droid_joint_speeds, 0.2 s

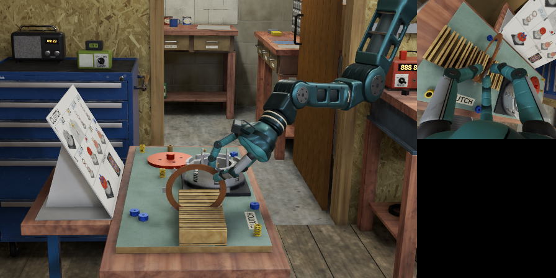R joints -41 24 74 6 -50 103, 572 331 142, 72 -10 -69, 7 -97 21, 16, tips 0 -16 152, 14 8 153, -14 8 153. Torso joints 836. Base. Camera 581 1654 597, 1 -96 -27, -100 -2 2

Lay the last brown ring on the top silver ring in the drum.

[0.03, 0.02, -0.08, 0.03, 0.06, -0.05, 0.96, 0.000, 0.010, 0.000, -0.010, -0.005, 0.000, 0.005, -0.010, 0.000, 0.000, 0.000, 0.000, 0.00]
